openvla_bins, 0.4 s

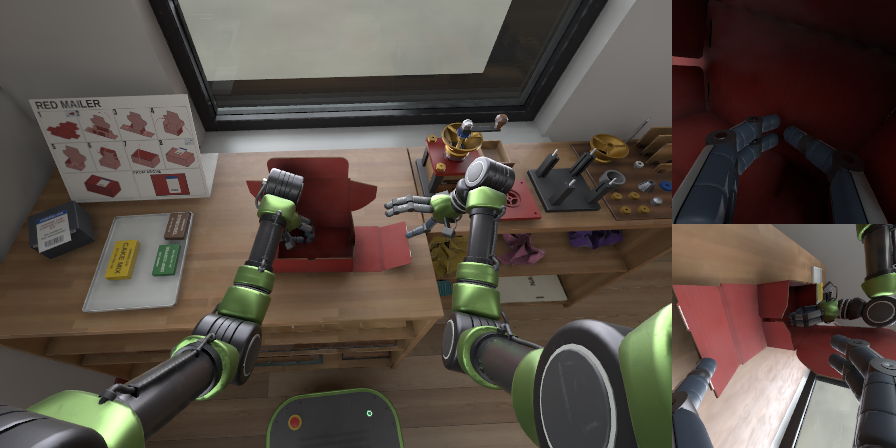R 161 -8 838, -89 25 39, -46 -48 -75, 122, tips 0 -82 138, 12 58 146, -12 57 147. L -93 39 927, 38 40 83, -89 42 20, 4, tips 0 8 142, 12 -13 147, -12 -13 147. Base. Camera 819, 0 -54 -84

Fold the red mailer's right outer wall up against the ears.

128 128 128 128 128 128 183 128 142 130 128 128 128 128 128 128 128 128 128 128 128 128 87 128 128 128 128 128 128 128 128 128 128 128 128
